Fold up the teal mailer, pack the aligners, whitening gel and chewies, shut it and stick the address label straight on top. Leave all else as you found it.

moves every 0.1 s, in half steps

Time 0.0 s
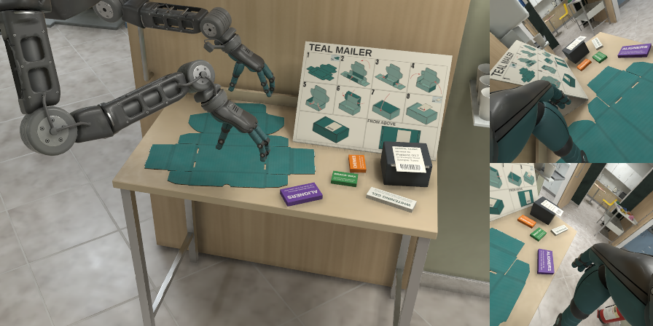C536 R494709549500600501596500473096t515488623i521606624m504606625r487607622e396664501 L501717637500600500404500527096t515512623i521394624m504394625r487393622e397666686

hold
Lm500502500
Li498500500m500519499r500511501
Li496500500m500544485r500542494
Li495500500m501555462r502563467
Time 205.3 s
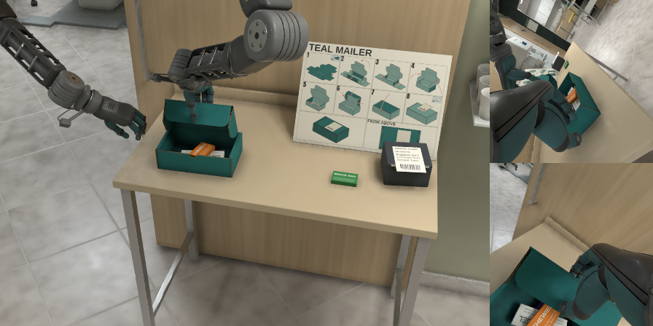C536 R463713600501600505522495597040t515519624i521574626m504574625r487573622e511620516 L417726592522590538404514524021t515471624i521435625m504435625r488434621e324634627

R494524476522500495500t500501501
R494524476522500495500
R495526478520500496500i501500500
R496526480520500496500
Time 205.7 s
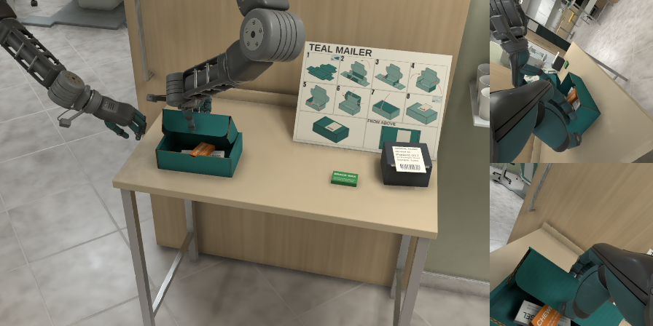C536 R462718595505598520522480595042t515518625i521575626m504575625r487575622e509620515 L417726592522590538404514524021t515471624i521435625m504435625r488434621e324634627

R498526484517500495500
R496526486517500495500t501503500i500499500
R497526488518502497500t501504499
R497524488516502498500
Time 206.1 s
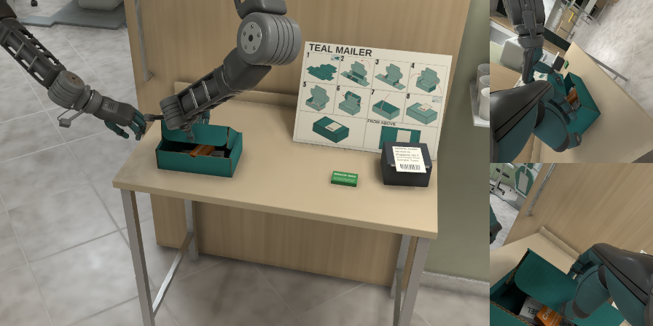C536 R461723592508594532521467592044t515517625i521575626m504575625r487575622e508623517 L417726592522590538404514524021t515471624i521435625m504435625r488434621e324634627

R499524492516500498500m500499501
R500524494514500496500t501506499i499498499
R498522496512500497500t500505499i499499499m500500501r500501500
R498520496510500498500t500505499m500499500
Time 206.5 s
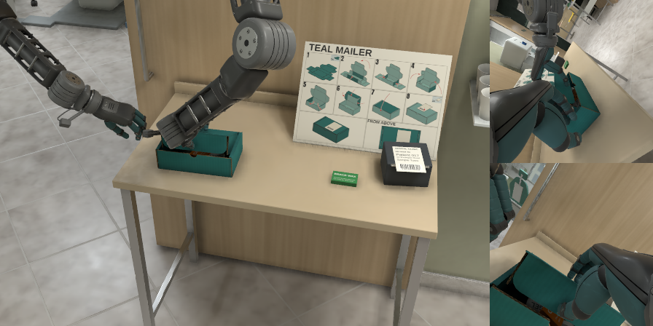C536 R460727590510590542520457588044t515517624i521576625m504576626r487575622e506627520 L417726592522590538404514524021t515471624i521435625m504435625r488434621e324634627

R498518496508500499500t500503500i500502500m500502500r500503500
R496514495m500501499
R494508496498500501500t500500499i500504500m500503499r500505500
R493502494490500502500t501500499i500503500m500502499
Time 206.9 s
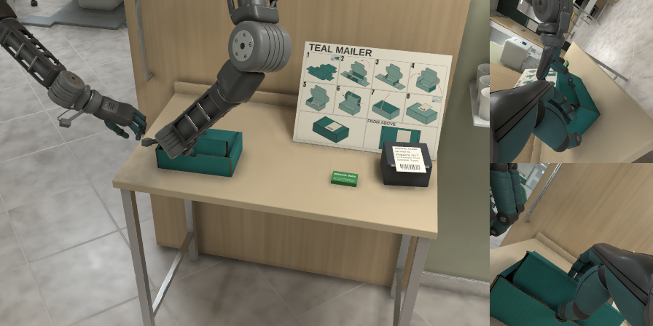C536 R460729589510589545520454587050t515516624i521580625m504580625r487579622e504629521 L417726592522590538404514524021t515471624i521435625m504435625r488434621e324634627

R492500490486500504500t501498499i500503500m500503499r500504500
R490500487484500502500t500497501
R492502486482500503500t500495501i501502500m500501500r500502500
R495506487483500505500
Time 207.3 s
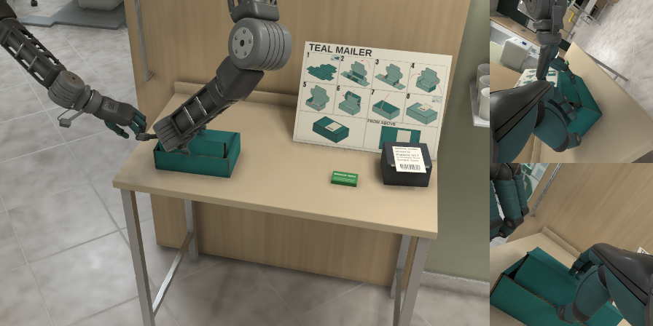C536 R458729587508593535521464591057t515512624i521584625m504585625r487582622e504626519 L417726592522590538404514524021t515471624i521435625m504435625r488434621e324634627

R496508486481500506500i501500501
R497510488480502504500i500499501
R498510490482502503500m501497501
R496510491482500503500i500498500m501496500
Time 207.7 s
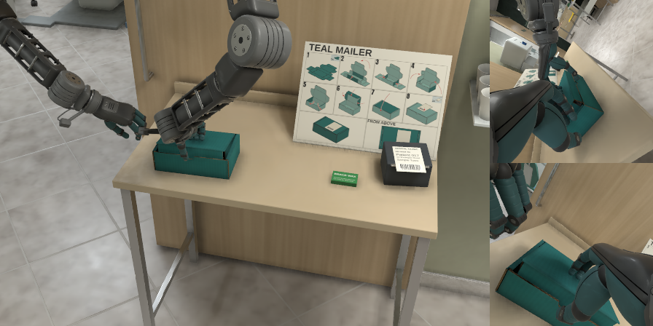C536 R457731584505597522522477595060t515511625i521585626m504586625r487583622e503624517 L417726592522590538404514524021t515471624i521435625m504435625r488434621e324634627

R499510492484500504500i500498500m501495500
R496510491486500504500
R497510493488500503500m500495500
R498508494490500502500
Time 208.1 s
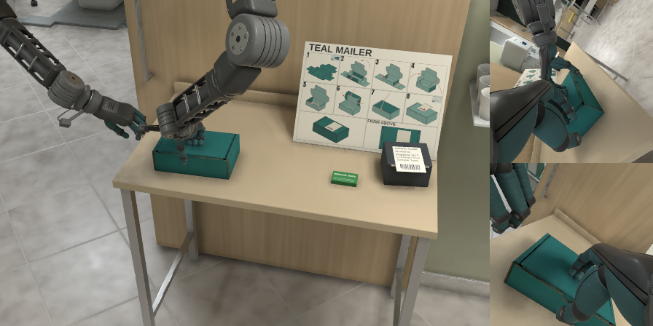C536 R456733582503599512523487597057t515511625i521583626m505583625r487583622e502623516 L417726592522590538404514524021t515471624i521435625m504435625r488434621e324634627

R500508494t500502500m499498500
R500502496496500502500t500501500m499499500
R501494497496500502500r500498500
R503478501t500505500i500497500m500498500
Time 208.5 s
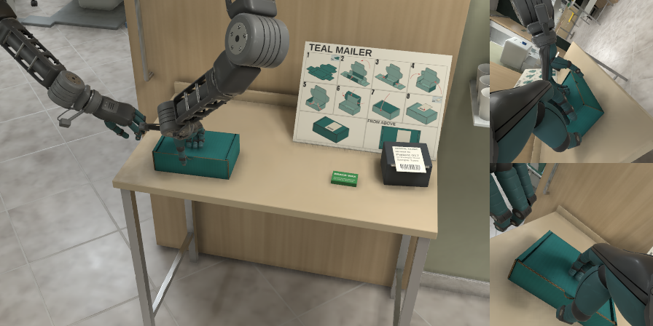C536 R456733581502600509523491597056t515512625i521583626m504582625r487583622e502622515 L417726592522590538404514524021t515471624i521435625m504435625r488434621e324634627

R501462502t500510499i500494499m500497499
R499450503t500501500i500500499m500499500
R499450503i500501500
R502462504
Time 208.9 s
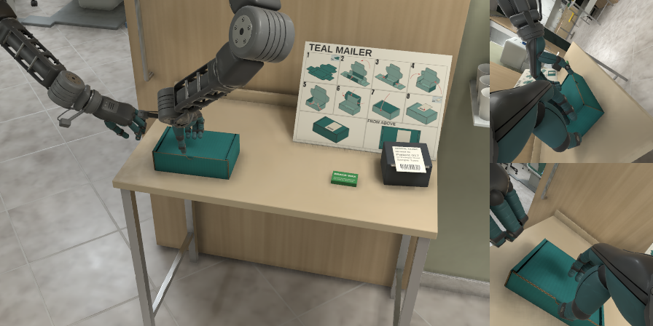C536 R456724581502600508522492597050t515515624i521581625m504580625r487581622e505617511 L417726592522590538404514524021t515471624i521435625m504435625r488434621e324634627

R501476502e516492498
R501488502i500499500
hold
hold
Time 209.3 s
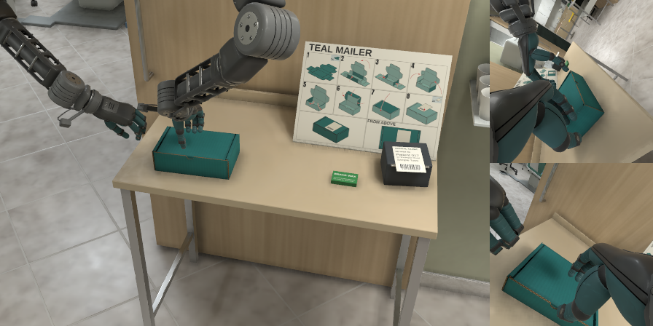C536 R456721581502600508523491597052t515514625i521580625m504580625r487581622e507616511 L417726592522590538404514524021t515471624i521435625m504435625r488434621e324634627

hold
Rt499498500i499502500m500498499
Rt500492501i498509501m501484492r500490497
Rt500483501i496516501m501471477r501469483
Rt500479498i495517499m502469460r502462463
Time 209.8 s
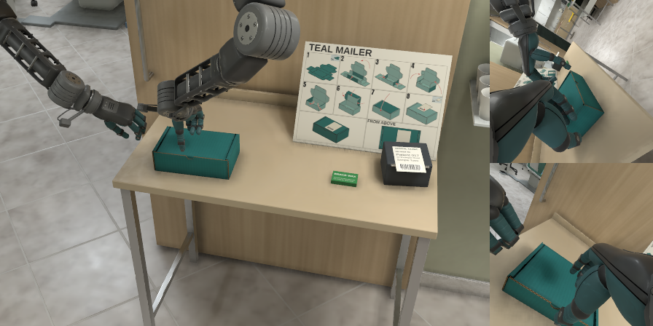C536 R456721581502600509523491597059t515501626i518594627m504556609r488558611e507616511 L417726592522590538404514524021t515471624i521435625m504435625r488434621e324634627

Rt500483497i496515497m502481460r503473451
Rm501493478r502490464
Rm500498493
Rm500500496r500500495
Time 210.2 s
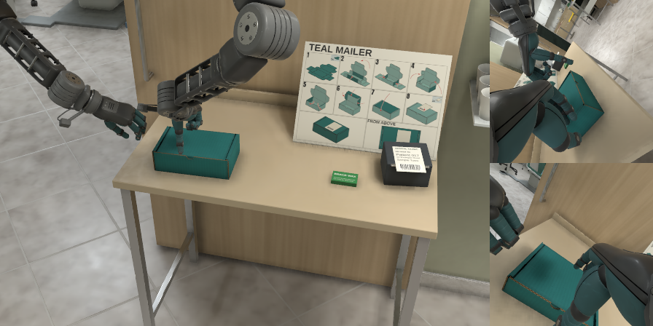C536 R456721581502600509523491597071t515488623i515605624m506543578r490540568e507616511 L417726592522590538404514524021t515471624i521435625m504435625r488434621e324634627

Ri500501500
hold
R509500501502500499500t500504501i500496501 L493496503498500501500t500498500i500502500m500501500r499502500
R526496500508498499500 L482486508494498500500t501493499i500505499m500502500
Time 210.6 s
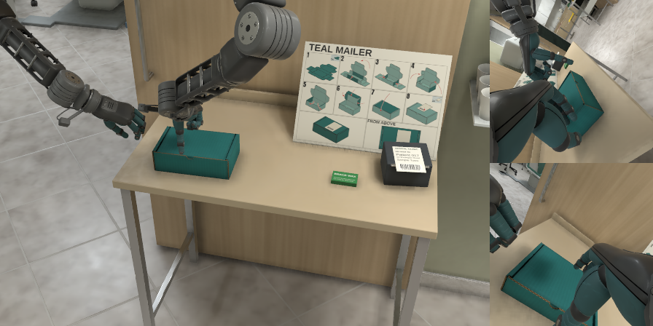C536 R458721581502600510523490597069t515490623i515603624m506544574r490540566e507616511 L416726592522590537404514523019t515470624i521436625m504435625r488435621e324634627

R554492499514496498500t500508501i500495501 L461472516488496503500t500498500i500502500m500501500r500502500
R584488498523492499500t500506502i500494502 L441458525482492503500t501491498i500505499m500503499
R606484499530490498500t500514502i500486502m500500498r500500498 L424448532478490505500t500501500i500501500m500501500r500502500
R617484499534490499500t500504500i500495500m500499500r500500499 L418442537474490506500t500494498i500504498m500503499
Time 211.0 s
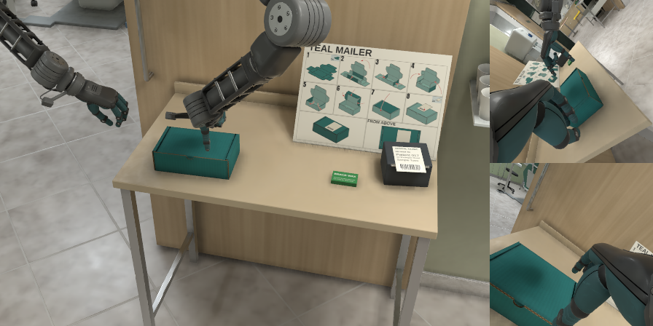C536 R476718582502596527517473595051t515501626i515591627m506544573r490540565e521611514 L403717597517595526402514516011t516465623i521440625m504437625r488437621e314624634

R621484499534490499500t500507499i500493499 L416438537474490506500t499503501i500499500m500499500r500503500
R621484499534490499500t500500499i500499500m500500501 L414438538474490505500t500494498i500503499m500502499r500502500
R621484499534492499500t500513500i500486500m500500497r500501498 L417442535474490505500t500503501i500497501m500500501
R621484499534492499500t500503499i500498499m500501500r500500501 L421446535476490506500t501493498i500503499m500503500
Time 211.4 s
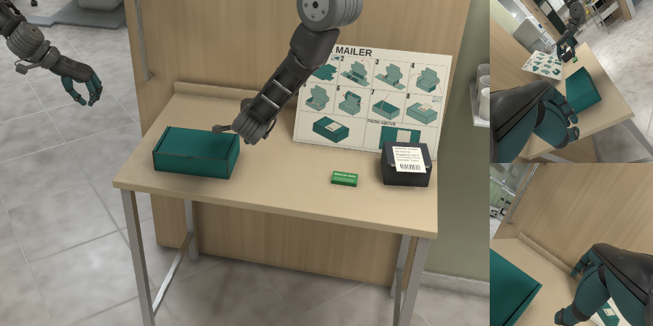C536 R502714582501586550510450586040t515509625i515583626m506543573r490541564e537606521 L385704604512599508401512506008t516463623i521441624m504439625r487440621e303602645

R621484499536492498500t500509500i500494499m500500501 L436456529482492503500t499504502i500499501m500502501
R621484499535490496500t500506499i500497499m500500501r500500501e528502530 L458470518488494503500t500497500i500501500m500501500
R621486499533490497500t501516499i501485499m500500497r500500498 L477484507492496501500t499505502i500498501
R624486500533492497500t500503500i500495500m500500501r500500501 Lt500496499i500502500m500502499
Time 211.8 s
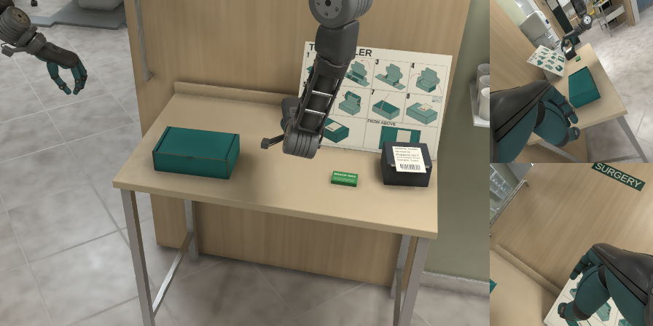C536 R527710583498571570503430571024t516520624i516574625m506544572r490540565e543606527 L377698607511599500401511501008t515463624i521441625m504440625r487440621e300589650

R624486500534492499500t500502500i500496500m500500501r500500501 L498500501t500504501i500499501m500500501
R621486499534492499500t499502500i499497500 Lt500503501m500500501
R616486501532492498500t500503500
R600490501527492497500t500504500i500496500
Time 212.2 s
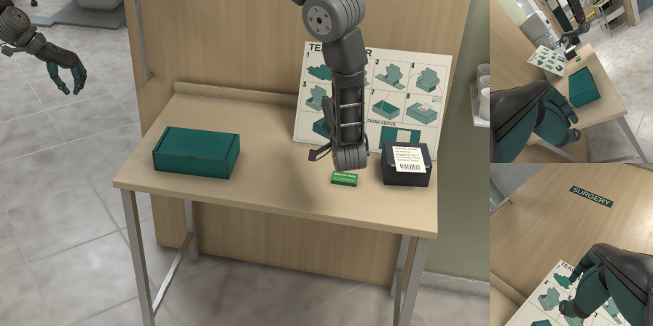C536 R552706584493552585498415552021t515521624i515571625m506543574r490540566e541615532 L377698607511599500401511501010t515466624i521441625m504440626r487440621e300588650

R587492500523494499500t500504500i500497500
R563494500517496499500t500508499i501492499m500500499r500500499
R541496500511498500500t499500500i499500500m500500501r500500499
R522500500t501509498i501491498m500500499r500500499 L500500500
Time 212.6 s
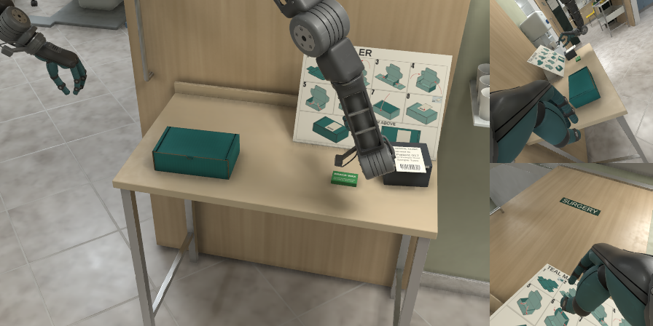C536 R564704584490542590496409542014t515526624i515567625m506543574r490540565e536628542 L377698607511599500401511501010t515466624i521441625m504440626r487440621e300588650

R507502501502502499500t500498501i499502501m500500501r500500501
Rr500500501
hold
B500499499
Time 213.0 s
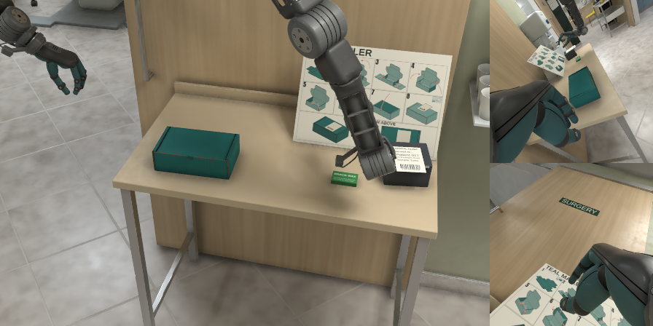C536 R564704584491542590496409542016t515525625i515568626m506543574r490540566e535629544 L377698607511599500401511501010t515466624i521441625m504440626r487440621e300588650

B501491494
B503477485
B505462475
R507496497 B507450467
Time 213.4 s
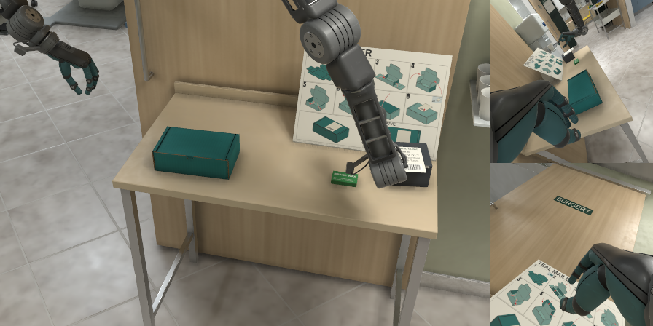C536 R574705574496542591498409542016t515525625i515568626m506543574r490540566e541629537 L388698607511599499401511506010t515466624i521441625m504440626r487440621e310588653

B510443462
B512441461
B513444462
B513451466
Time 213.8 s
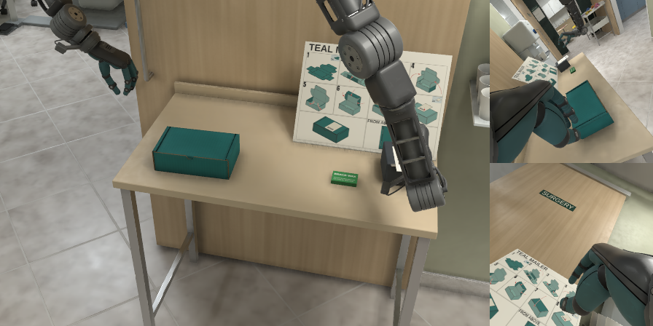C536 R596704553506542590503409542016t515525625i515568626m506543574r490540566e559629520 L415698606511599498402511518010t515466624i521441625m504440626r487440621e342588660

B511461473
B508475483
B504490493
hold
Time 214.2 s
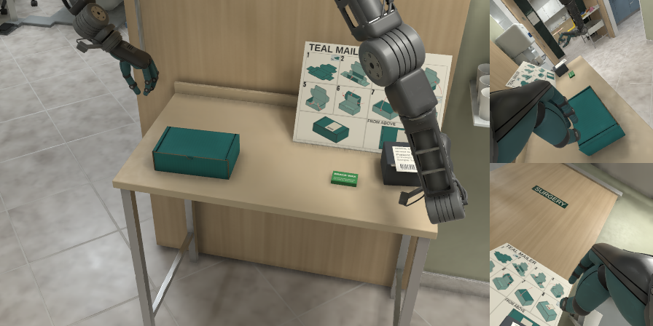C536 R604704545510542590504409542016t515525625i515568626m506543574r490540566e567629511 L425698605510599498403511522010t515466624i521441625m504440626r487440621e358588663

hold
hold
hold
hold
hold
